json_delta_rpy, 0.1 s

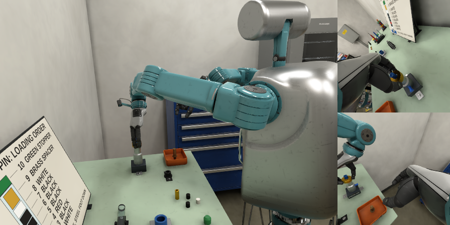R 474 -11 194, 11 54 -84, 98 -21 0, 32, tips 15 14 125, 15 79 126, 6 43 74. L 540 211 117, 0 0 -100, 69 -73 0, 30, tips 15 -25 125, 21 -70 125, 5 -69 124. Base. Camera -155 836 493, 62 -74 -27, -77 -63 -4

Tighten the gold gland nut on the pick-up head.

{"left": {"position": {"x": 0.0, "y": 0.0, "z": -2.7}, "grip": 0.16}}
